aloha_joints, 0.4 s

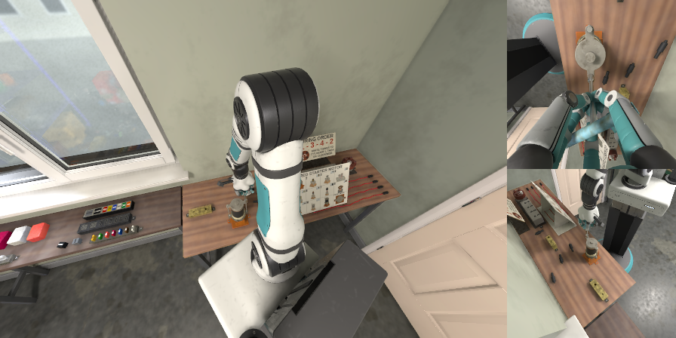R joints 18 9 141 -11 30 72, 371 -128 296, -1 -10 -99, 17 -98 10, 1, tips 0 -10 147, 11 -5 148, 7 7 147, -3 6 148, -7 -3 149. Torso joints 866. Base. Camera 0 136 1008, 49 -42 -76, -65 -76 0
[0.320, 0.152, 2.458, -0.198, 0.521, 1.248, 0.01, 0.000, -0.010, 0.147, 0.011, -0.005, 0.148, 0.007, 0.007, 0.147, -0.003, 0.006, 0.148, -0.007, -0.003, 0.149, 0.866, 0.000, 0.000, 0.000]

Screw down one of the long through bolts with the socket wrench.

[0.329, 0.197, 2.394, -0.135, 0.623, 2.057, 0.19, 0.005, 0.014, 0.130, -0.014, 0.004, 0.130, -0.013, -0.020, 0.121, 0.017, -0.024, 0.118, 0.024, 0.002, 0.126, 0.866, 0.000, 0.000, 0.000]
